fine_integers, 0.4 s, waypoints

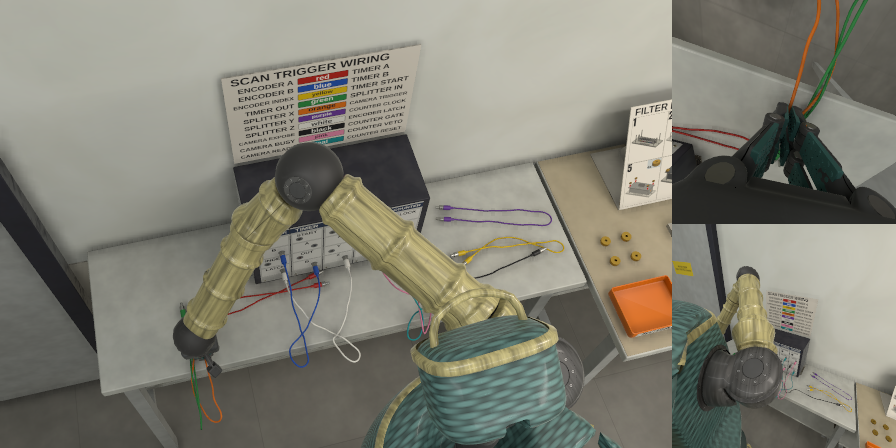R 642 142 50, 22 -10 -97, 41 91 0, 3. Base. Camera 11 340 1729, 36 -34 -87, -65 -76 3
64170,14239,5035,6141,28367,-743,293,0,0,0

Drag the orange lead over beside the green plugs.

63177,14552,13206,6232,28344,-873,48,0,1,2
